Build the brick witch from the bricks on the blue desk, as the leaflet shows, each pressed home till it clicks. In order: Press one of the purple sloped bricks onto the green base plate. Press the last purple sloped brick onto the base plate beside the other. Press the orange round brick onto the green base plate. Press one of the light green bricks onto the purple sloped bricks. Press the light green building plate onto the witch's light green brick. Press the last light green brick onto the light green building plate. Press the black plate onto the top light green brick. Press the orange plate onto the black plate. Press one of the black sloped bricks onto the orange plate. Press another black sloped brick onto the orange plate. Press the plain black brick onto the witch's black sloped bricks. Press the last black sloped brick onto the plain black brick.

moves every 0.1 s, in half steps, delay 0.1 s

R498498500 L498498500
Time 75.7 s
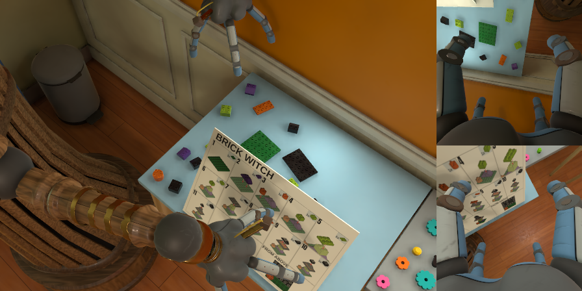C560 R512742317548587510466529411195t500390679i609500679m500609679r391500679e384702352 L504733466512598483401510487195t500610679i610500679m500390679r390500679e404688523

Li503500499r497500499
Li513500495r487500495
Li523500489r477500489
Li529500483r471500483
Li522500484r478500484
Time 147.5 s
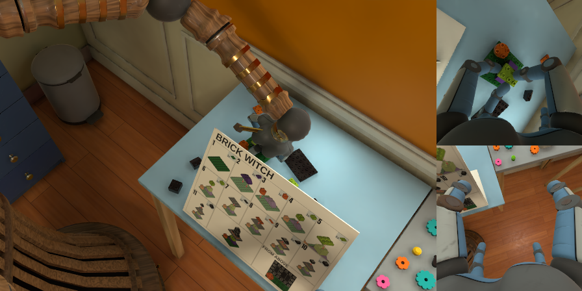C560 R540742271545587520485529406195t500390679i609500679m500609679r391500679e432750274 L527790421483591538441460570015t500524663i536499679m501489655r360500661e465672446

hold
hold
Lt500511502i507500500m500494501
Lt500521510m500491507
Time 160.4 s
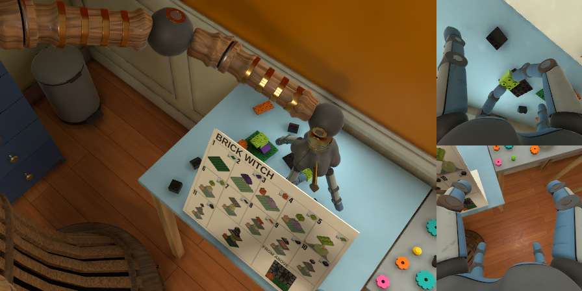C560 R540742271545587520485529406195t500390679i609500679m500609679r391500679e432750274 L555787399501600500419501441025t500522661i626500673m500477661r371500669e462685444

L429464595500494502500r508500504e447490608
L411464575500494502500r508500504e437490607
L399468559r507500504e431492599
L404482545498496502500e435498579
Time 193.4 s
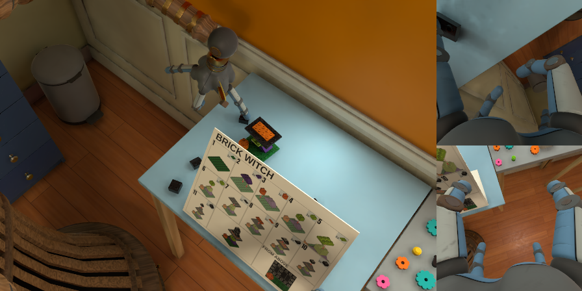C560 R540742271545587520485529406195t500390679i609500679m500609679r391500679e432750274 L480788465480597512451501413048t500533663i646500657m500466663r354500658e407681500

L466498506i497500503
L484492502
L496484500
L500480500i499500501
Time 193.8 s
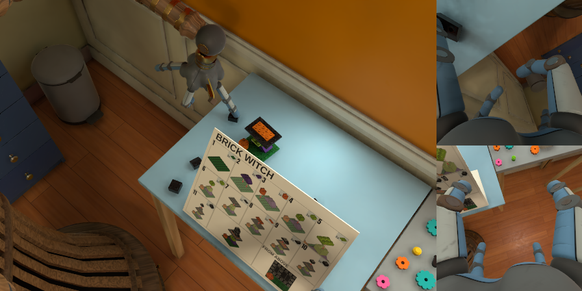C560 R540742271545587520485529406195t500390679i609500679m500609679r391500679e432750274 L476787466480597512451500413048t500533663i644500659m500466663r354500658e403680501

L500472498i501500498
L498454498500504500500i502500498
L502440496498512498500i503500497e504462510
L526450484496532496500i503500497
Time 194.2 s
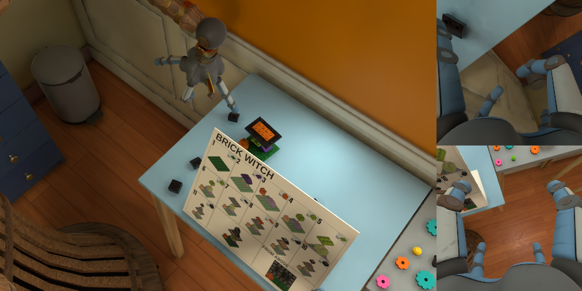C560 R540742271545587520485529406195t500390679i609500679m500609679r391500679e432750274 L476780466480597512449500414048t500533663i642500661m500466663r354500658e403677502

L554468470494554494500i505500496
L568490461490574492500e546484486
L572506459488588490500i503500497e544490484
L568512461486590492500e542490484
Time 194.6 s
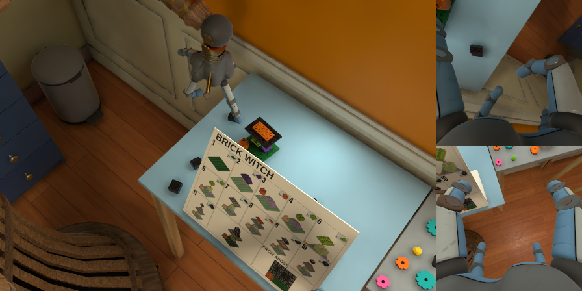C560 R540742271545587520485529406195t500390679i609500679m500609679r391500679e432750274 L490775459493599512411499454048t500533663i646500657m500466663r354500658e411670501

L562514465486586494500e546484482
L558526469486582496500e546494478
L554542472486578498500e540518474
L536558482488558500500e530536474
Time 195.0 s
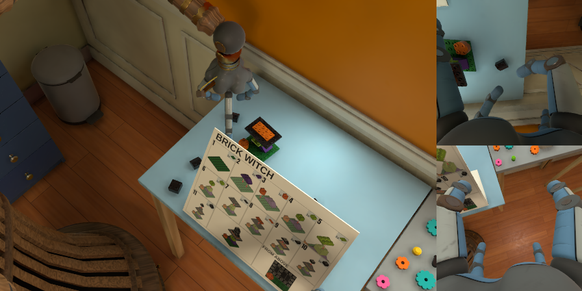C560 R540742271545587519485529406195t500390679i609500679m500609679r391500679e432750274 L504782452500600503401499516048t500534663i646500657m500466663r354500658e421669496

L514564494494532500500e514542480
L500552498498514498500e506536486
L496534498e504524490
L496516500
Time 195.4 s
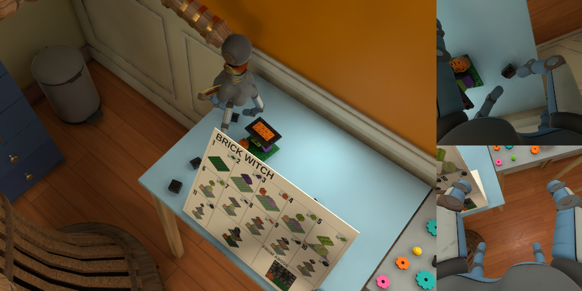C560 R540742271545587520485529406195t500390679i609500679m500609679r391500679e432750274 L506792451500600500405500531048t500534663i646500657m500466663r354500658e423675493

hold
hold
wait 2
L496506496t500497500m500504500
L494516494t500496500m500505500
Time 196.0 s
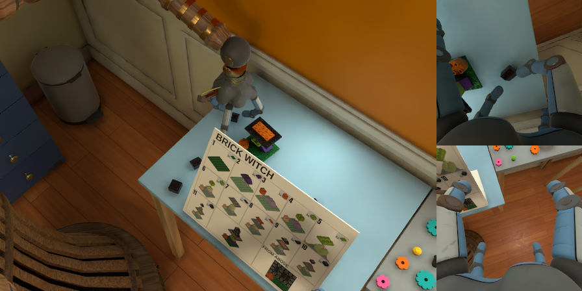C560 R540742271545587520485529406195t500390679i609500679m500609679r391500679e432750274 L506794451500600500405500531048t500534663i646500657m500466663r354500658e422676493

L494520496m500505500
L496518498m500506500
L498512498t500498500m500506500
Lt500494500m500506500
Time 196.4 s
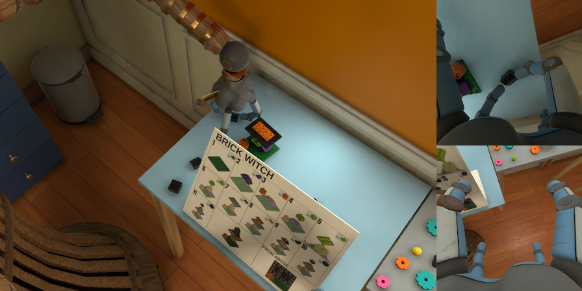C560 R540742271545587520485529406195t500390679i609500679m500609679r391500679e432750274 L505798450500600500405500531038t500530663i646500657m500472663r354500658e422679492

L498500500m500506500
Lt500495500m500506500
Lt500498498i499500501m500505496
L498498500t500491493i494500505m500515488r505500505
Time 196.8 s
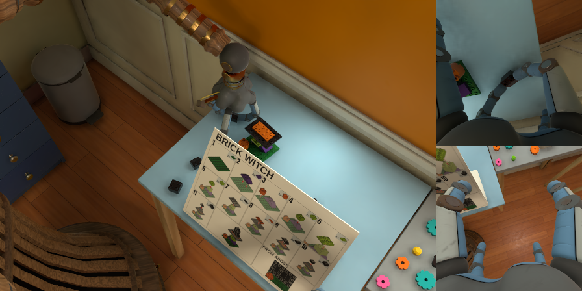C560 R540742271545587520485529406195t500390679i609500679m500609679r391500679e432750274 L505799450500600500405500531028t500525664i646500657m500478664r354500658e422679492

L498492500t500485488i493500506m500523481r508500506
L500480498t500484488i492500506m500524481r508500506
L500464498t500484489i492500506r508500506e504476506
L498450498i492500506r508500506
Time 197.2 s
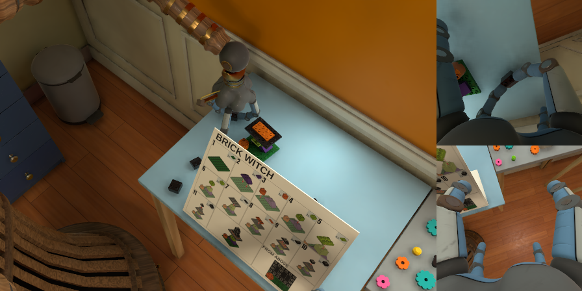C560 R540742271545587520485529406195t500390679i609500679m500609679r391500679e432750274 L505796450500600500405500531025t500524662i638500664m500479662r363500664e422677493

L498440498i492500505r508500505
L500434498i492500505r508500505
L504434494i492500505r508500505e506464506
L510438484498496500500i492500505r508500505e514466500
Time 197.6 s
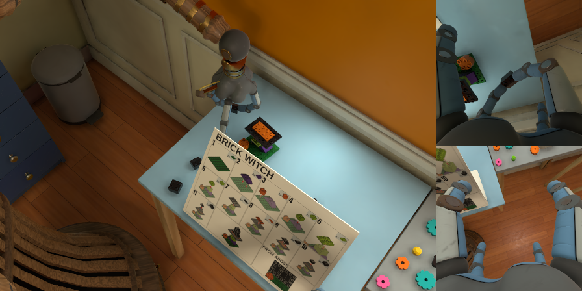C560 R540742271545587520485529406195t500390679i609500679m500609679r391500679e432750274 L505785450501600501405500531025t500524662i629500670m500479662r371500670e421671495

L520448472498476502500i491500505r509500505
L530462460500452502500
L538478454500430500500e544512470
L540490450500416500500i497500501r503500501e544520466
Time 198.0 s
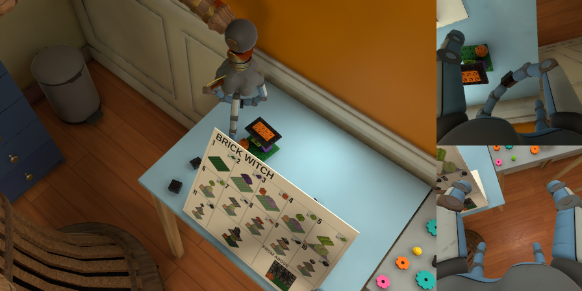C560 R540742271545587519485529406195t500390679i609500679m500609679r391500679e432750274 L511773443500600500400500505025t500524662i619500676m500479662r381500676e427667493

L540496450500410500500e546524462
L540498448500414498500e544526460
L536502452500436498500e542522460
L532504458500464498500
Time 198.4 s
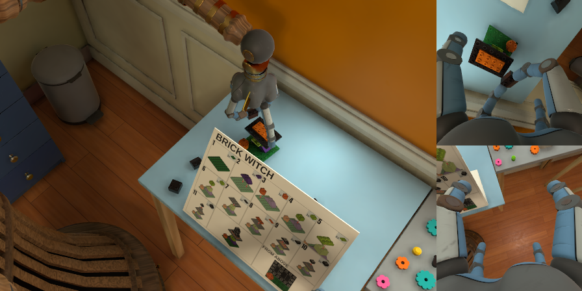C560 R540742271545587519485529406195t500390679i609500679m500609679r391500679e432750274 L519772434500600500414500449025t500524662i616500677m500479662r384500677e434671487

L522506472500484500500
L510508484
L502504494
L498500500500502498500
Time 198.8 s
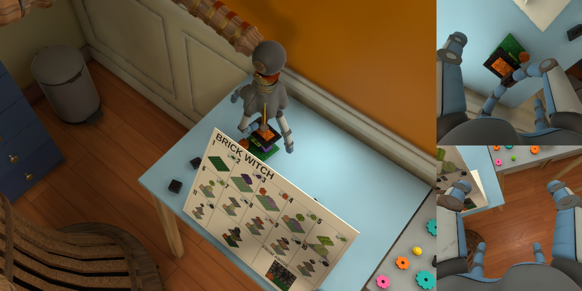C560 R540742271545587520485529406195t500390679i609500679m500609679r391500679e432750274 L524774427499600500424499435025t500524662i616500677m500479662r384500677e440673481

L498498500
hold
hold
hold
L498506502
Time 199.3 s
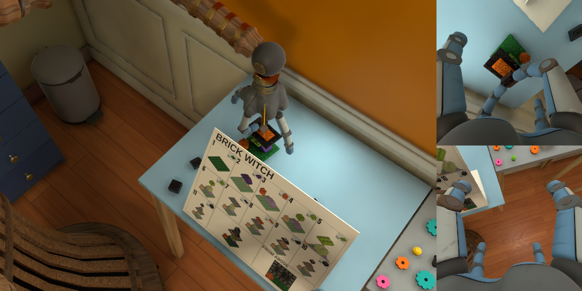C560 R540742271545587520485529406195t500390679i609500679m500609679r391500679e432750274 L525774427500600500424500435025t500524662i616500677m500479662r384500677e440674481

L498512502
L498512502
L498506500
L498504498
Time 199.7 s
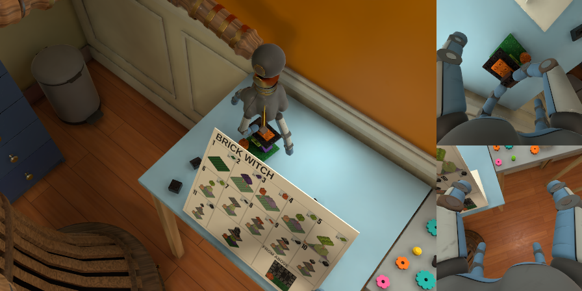C560 R540742271545587520485529406195t500390679i609500679m500609679r391500679e432750274 L525777427500600500424500435025t500524662i616500677m500479662r384500677e440675480

L498506498
L498508498
L498510500
L498516500
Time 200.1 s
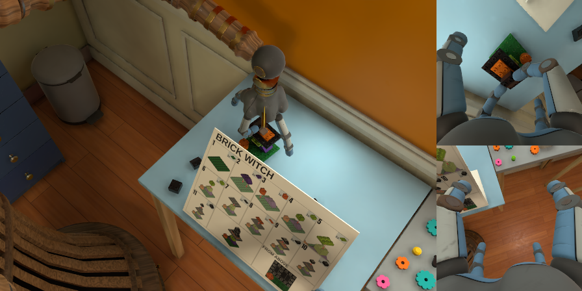C560 R540742271545587520485529406195t500390679i609500679m500609679r391500679e432750274 L525778427500600500424500435025t500524662i616500677m500479662r384500677e440676480

L498520500
L498518500
L498512500
L496506500
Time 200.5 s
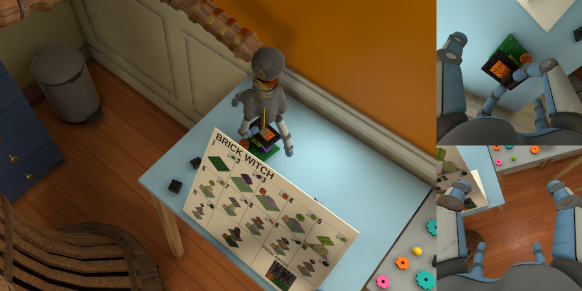C560 R540742271545587520485529406195t500390679i609500679m500609679r391500679e432750274 L525779427500600500424500435025t500524661i616500677m499478661r384500677e440677480

L496498500e506494498
L496496500
hold
L496498500
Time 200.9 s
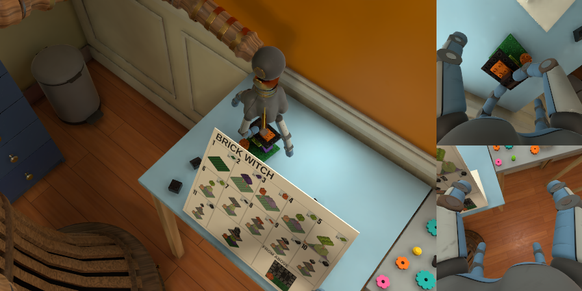C560 R540742271545587520485529406195t500390679i609500679m500609679r391500679e432751274 L525778427500600500424500435025t500524662i616500677m500479662r384500677e440675480

hold
Lt500488492i499500500m500519486r501500500
Lt500496497i499500500m500507496r501500500
Lt500501500i501500500m500500501r499500500
Lt500501500i501500500m500499500r499500500
Lt500502500m500498500
Lt500502499m500498499
Lt500506500i505500497m500493500r495500497
